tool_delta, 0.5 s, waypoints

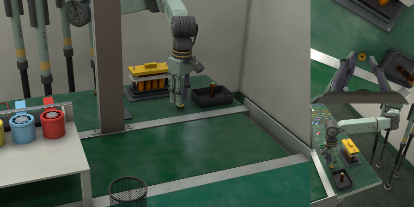R 90 590 1226, 0 100 0, 70 0 71, 38. Camera 633, 0 45 89, 100 -1 0

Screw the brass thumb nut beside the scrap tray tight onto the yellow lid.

R501500522500500500500
